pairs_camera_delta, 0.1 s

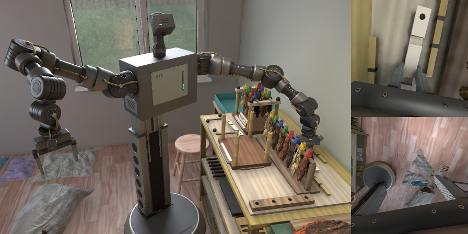R -415 168 1002, 3 89 46, -79 30 -53, 110. L 703 214 1512, 3 96 27, -100 4 -2, 25. Camera 931, -3 -89 -46

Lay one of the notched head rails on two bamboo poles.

R: position x=+0 y=+0 z=+0 | L: position x=+0 y=-5 z=-3 rotation rx=-0.1 ry=+0.0 rz=+0.0 grip=-25
